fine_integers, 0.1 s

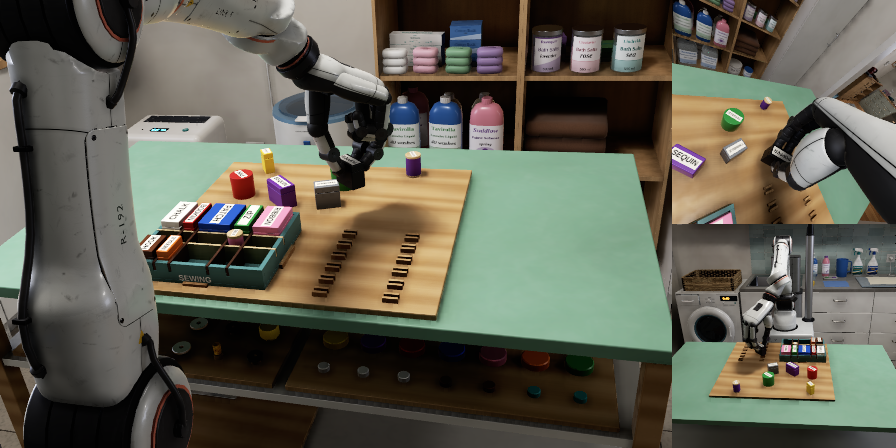R 659 -74 119, 1 -1 -100, 71 -70 1, 20, tips 21 45 176, 34 85 178, 9 86 177, -14 57 88, -30 56 79. Base. Camera -332 -343 559, 84 26 -47, 25 -97 -8
65939,-7449,11948,28855,12135,138,1965,2146,4477,17593,3370,8531,17807,888,8614,17739,-1375,5701,8789,-2977,5628,7921,0,0,0

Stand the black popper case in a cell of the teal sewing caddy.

61223,-3548,12274,29982,9201,-145,498,2248,5885,17223,3247,7671,17585,805,7855,17467,-1375,5801,8389,-2977,5728,7621,-8,-9,-2
